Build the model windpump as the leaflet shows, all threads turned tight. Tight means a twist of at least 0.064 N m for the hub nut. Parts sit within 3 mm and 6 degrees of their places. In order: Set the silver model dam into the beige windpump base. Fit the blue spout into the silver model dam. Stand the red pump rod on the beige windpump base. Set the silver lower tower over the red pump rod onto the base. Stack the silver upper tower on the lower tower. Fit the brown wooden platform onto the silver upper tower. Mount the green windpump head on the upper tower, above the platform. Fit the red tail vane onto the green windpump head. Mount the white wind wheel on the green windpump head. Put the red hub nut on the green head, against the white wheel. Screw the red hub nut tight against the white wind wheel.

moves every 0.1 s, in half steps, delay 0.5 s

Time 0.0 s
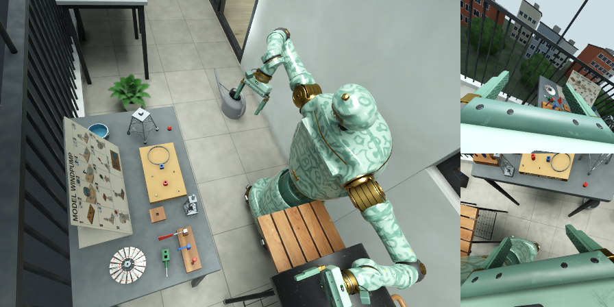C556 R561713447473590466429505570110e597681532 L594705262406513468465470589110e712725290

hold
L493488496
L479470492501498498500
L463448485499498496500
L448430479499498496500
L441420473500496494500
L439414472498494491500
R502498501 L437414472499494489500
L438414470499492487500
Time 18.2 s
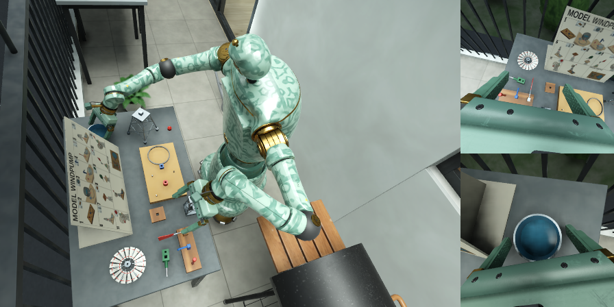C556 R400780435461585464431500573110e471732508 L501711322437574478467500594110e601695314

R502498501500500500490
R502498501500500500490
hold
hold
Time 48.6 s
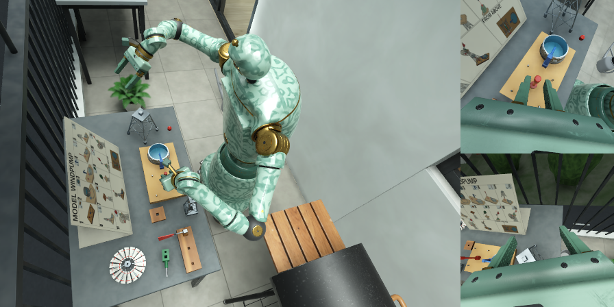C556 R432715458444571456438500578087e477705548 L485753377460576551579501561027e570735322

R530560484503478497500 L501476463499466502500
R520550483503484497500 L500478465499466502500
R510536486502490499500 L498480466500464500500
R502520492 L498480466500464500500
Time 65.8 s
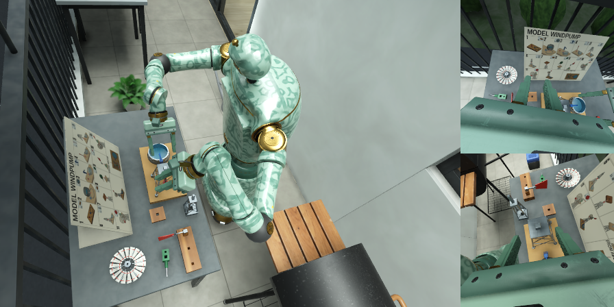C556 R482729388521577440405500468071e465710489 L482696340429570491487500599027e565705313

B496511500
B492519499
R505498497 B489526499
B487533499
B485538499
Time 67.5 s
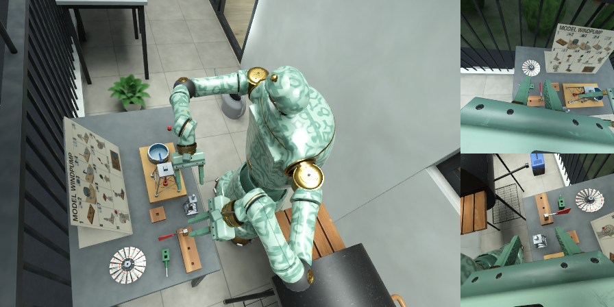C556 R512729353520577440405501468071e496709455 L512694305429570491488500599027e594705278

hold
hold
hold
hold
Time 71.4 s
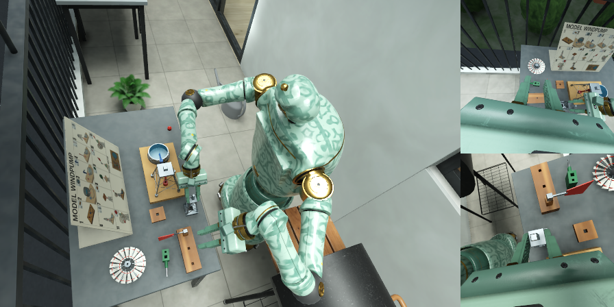C556 R516759352515585450405500470030e504720452 L517694299429570491488500599027e599705271

R498424508500512500500
R494406513498520499500
R491394522498530499500
R490390528500540500500e490444514
R489400532500548500500
R486414535500552500500
R485428537500554500500
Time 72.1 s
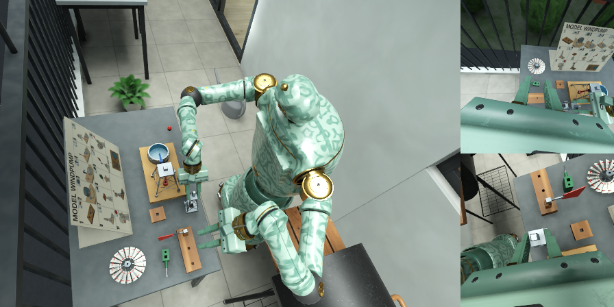C556 R515749353513585449403500474030e502715453 L517694299429570491488500599027e599705271

R484440539498556499500
R484452539498556499500
R483460539501556498500
R482468541501556498500
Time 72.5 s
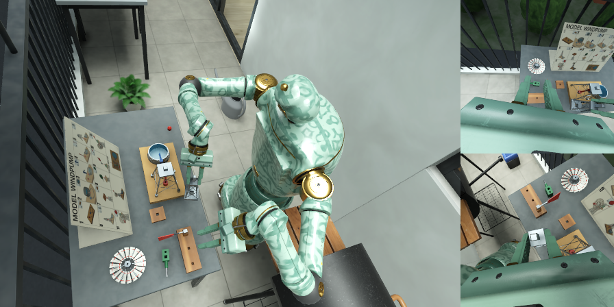C556 R513727359498585447400500502030e500703456 L517694299429570491488500599027e599705271

R482474541500556500500
R480482540500554500500
R476490539500554500500
R474498534500550500500
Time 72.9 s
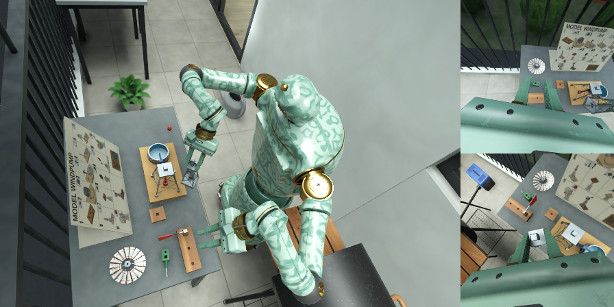C556 R509714367477584451409500542030e500692459 L517694299429570491488500599027e599705271

R473506530500546500500e507470504
R477512522500536500500e506478502
R481512515500524500500e504486499
R488508507e502494501
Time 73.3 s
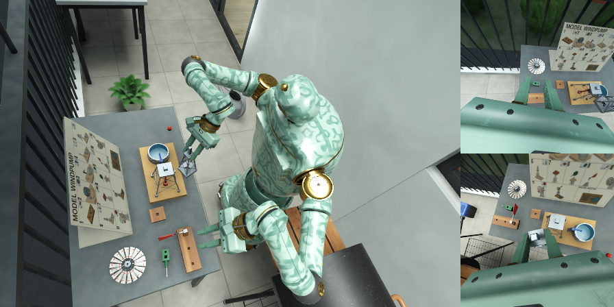C556 R505709376460585465435501576030e501682460 L517694299429570491488500599027e599705271

hold
R502498501500500500500
hold
hold
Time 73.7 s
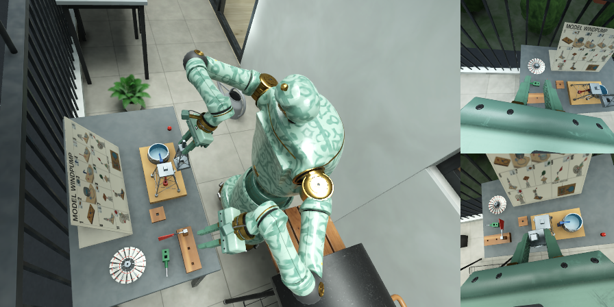C556 R499710382451585480464501593030e502677461 L517694299429570491488500599027e599705271

hold
hold
R485500496502500501500
R467500491
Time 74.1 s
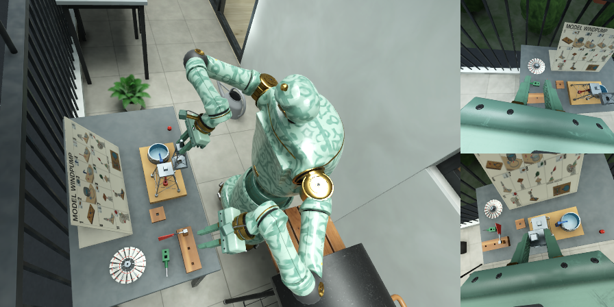C556 R497711383450585483468501595030e503676461 L517694299429570491488500599027e599705271

R453502484502500501500
R447504483504500501500
R458510488
R475512493
R490508497
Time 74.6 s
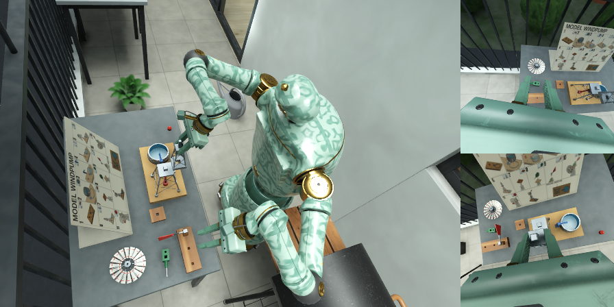C556 R495711382450585484468500595030e503676460 L517694299429570491488500599027e599705271

R498502499
hold
hold
R501502502
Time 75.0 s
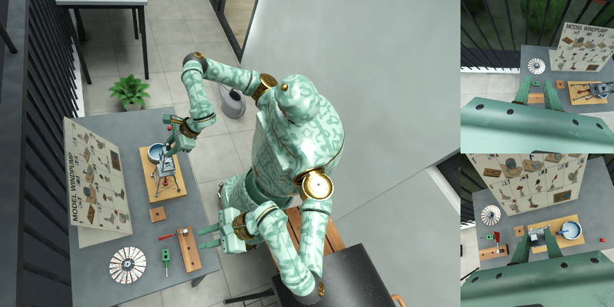C556 R485713379450585485468498595030e502678458 L517694299429570491488500599027e599705271

R501506502
R502508501
R502508501
R502510501e501494502
R502510501e501494502
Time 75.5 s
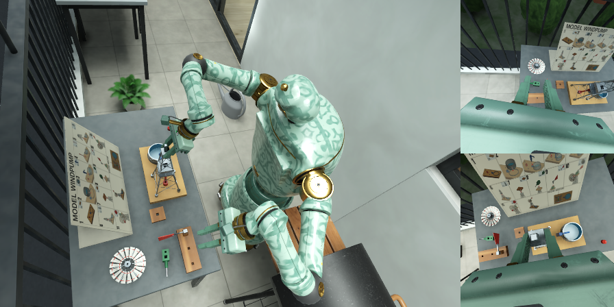C556 R484714378450585485468498595030e502679458 L517694299429570491488500599027e599705271

R502508501e501494502
R502510501e500500500
R501510502
R501510502
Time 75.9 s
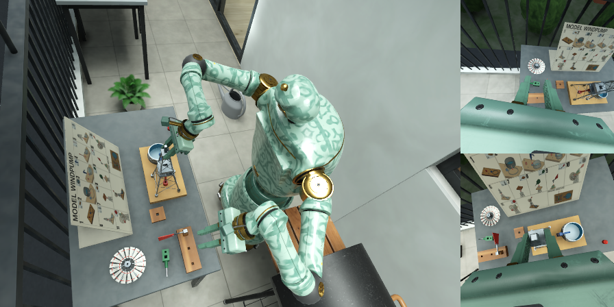C556 R484716378450585485468498595030e502680458 L517694299429570491488500599027e599705271

R502508501
R502510501502500499500
hold
R502500501500500500500
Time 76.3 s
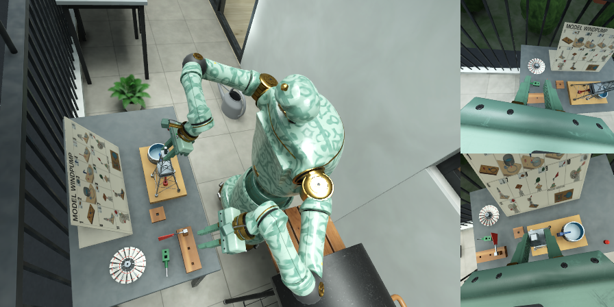C556 R484719378450585485468498595030e502679459 L517694299429570491488500599027e599705271

hold
hold
hold
hold
hold
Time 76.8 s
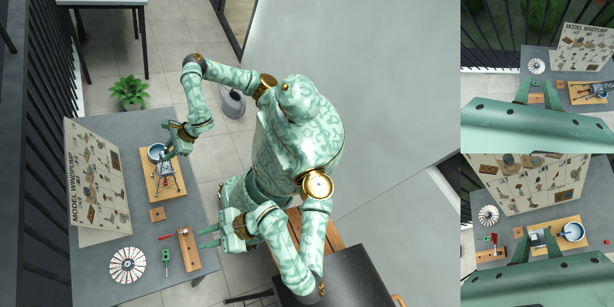C556 R484719379449585485468498595030e502679459 L517694299429570491488500599027e599705271

R502500501501500498514
hold
hold
hold
R504492501 L496494505500502500540
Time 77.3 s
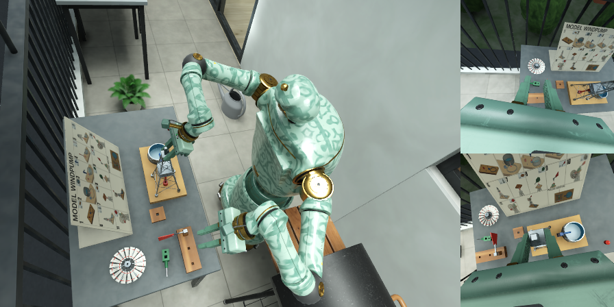C556 R484719379449585485468498595030e502679459 L517694299429570491488500599027e599705271

R513476504 L486480519501508498540
R523462507 L474474532501516496540
R526456510 L465480542499524496530
R523454515499498502500 L460496545499530496500
R511450528499494504500 L459516547500536494500
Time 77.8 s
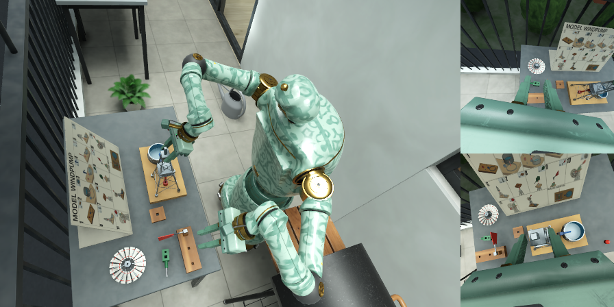C556 R484719379450585485468498595044e502679459 L517694299429570491488500599027e599705271

R494446544498492506500 L464532546500538494500
R474444561495488511500 L466546544499538496500
R456450573492484514500 L467556541499538496500
R444466579492482514500 L470564539498536493500
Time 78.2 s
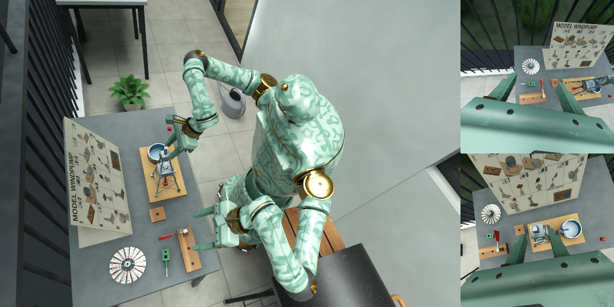C556 R488712380450585485468498595044e503675459 L512690305430572499500501600089e591702273

R435486581492482514500 L470570537498536493500
R434506579492484512500 L473576536497538495500e479542521
R439524574495486511500 L474584534495538494500
R448542566495490509500 L475590535495538494500
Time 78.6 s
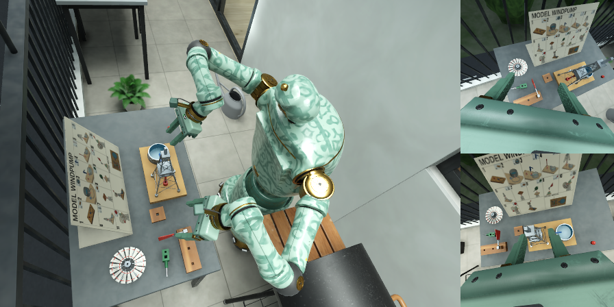C556 R487701389446582480462498593044e505670470 L504697314436575518527500596088e584705277

R457550554496492507500 L475594535495536494500
R472544540496496505500 L476600533497536495500
R485530525 L476602533497534497500
L478602531495532496500
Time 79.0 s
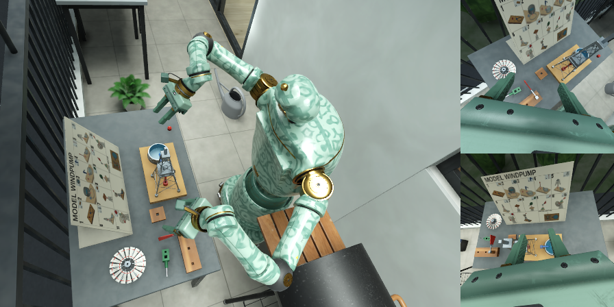C556 R473698405442575467450500587044e509679493 L497712322447578533553500585088e579713281

R499502502500498500500 L478602531494530498500e475536536
L481604530496528499500
R502500501500500500500 L481602530496524499500
L483598529496520499500
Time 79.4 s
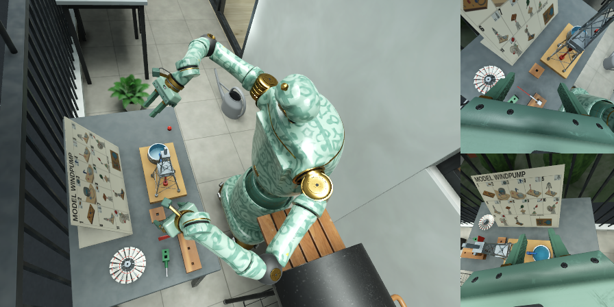C556 R464707417441571461445500583044e514689506 L491733330461581544575500567088e575720286

L485586525496516499500
L489566518496512499500
L494542513
L498518506
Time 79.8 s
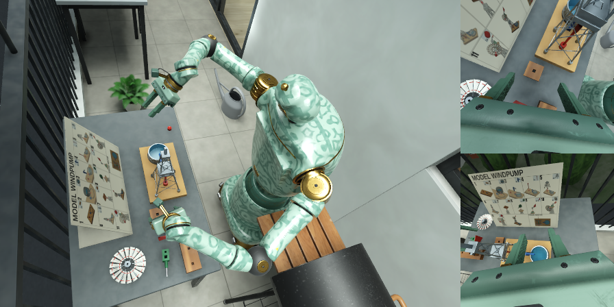C556 R463709419441570460444500583044e515691508 L486756337474583549588500547088e569728293

hold
L500498500500500500500
hold
hold
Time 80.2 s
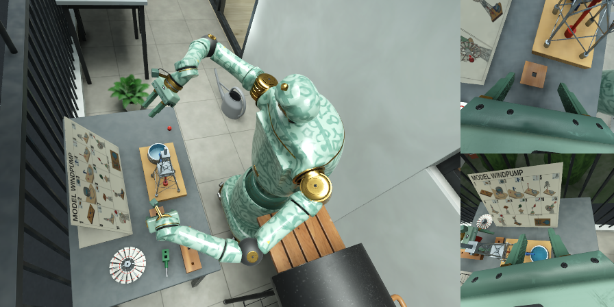C556 R463709419441570460444500583044e515691508 L483775342482585550594499535088e564732301

hold
hold
hold
L502496499
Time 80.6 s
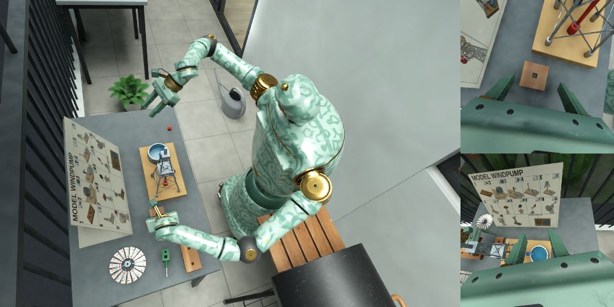C556 R463709419441570460444500583044e515691508 L482777343482585549594500535088e564733302

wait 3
L490510512499502502500
L481522522499504502500
L484528520
L491524516
L500516508
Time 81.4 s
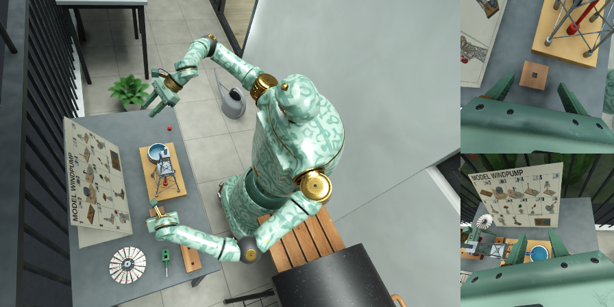C556 R463709419441570460444500583044e515691508 L483777343482585549594500535088e564733302

hold
hold
L500498500500500500460
L500498500500500500460
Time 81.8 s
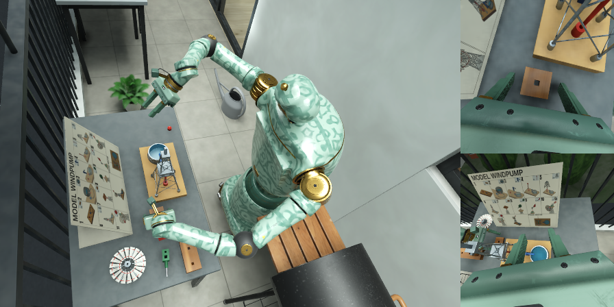C556 R463709419441570460444500583044e515691508 L479782346482585550594500533088e561734306

L502498501500500500460
L502498501500500500460
L500498500500500500490
L500498500500500500490
L502498501500500500490
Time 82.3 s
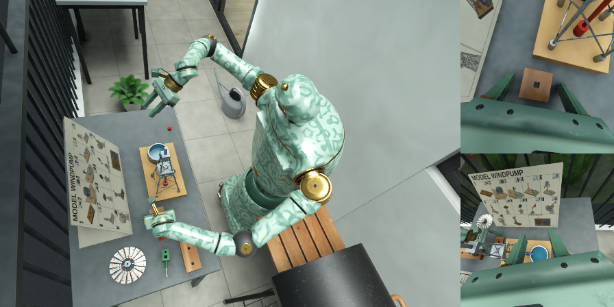C556 R463709418441570460444500583044e515691508 L479783347482585550594500533088e561735307

hold
hold
L500500500
hold
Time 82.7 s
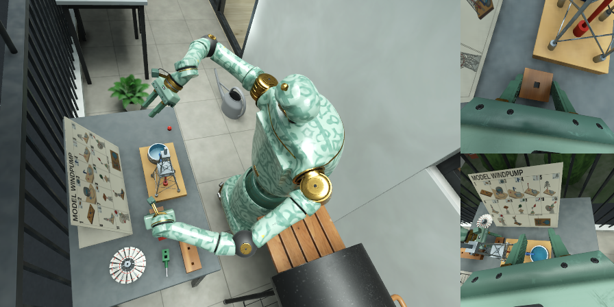C556 R463709419441570460444500583044e515691508 L479783347482585550594500533057e561734307

hold
L502478501
L501452502
L503426503e498480485
L507410506
L507398506
L508394509
L511392512
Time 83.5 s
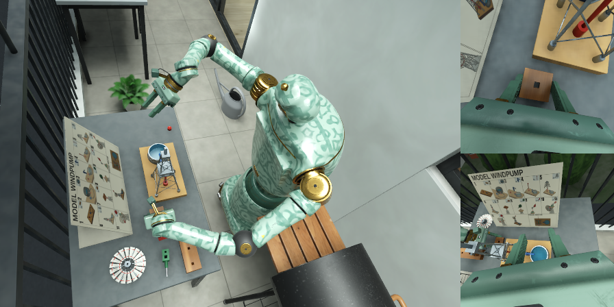C556 R463709419441570460444500583044e515691508 L479782347482585550594500533057e561734307

L513392512
L513392514
L514394517e488452499
L516394517
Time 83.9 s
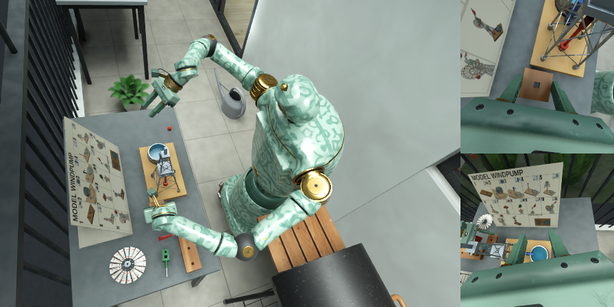C556 R463709418441570460444500583044e515691508 L480763348482585549594501534057e560727303

L519394520
L519394526
L520398531
L522408540502502501500
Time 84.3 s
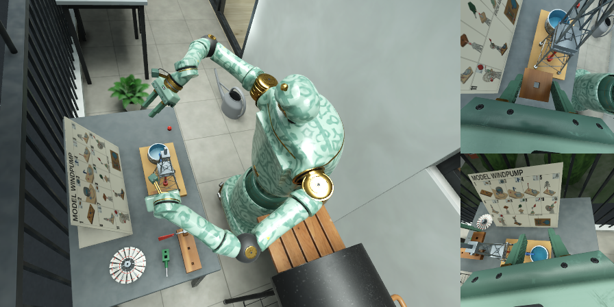C556 R463709418441570460444500583044e515691508 L483740351482585549594500533057e557716300

L520420547
L511452547e481478528
L505482541
L502498523
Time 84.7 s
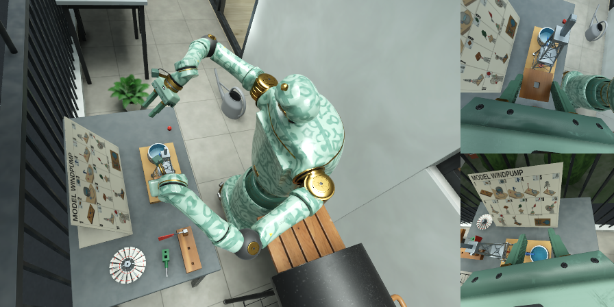C556 R463709418441570460444500583044e515691508 L486717355482585549594500533057e554704300

hold
L502498501
hold
hold
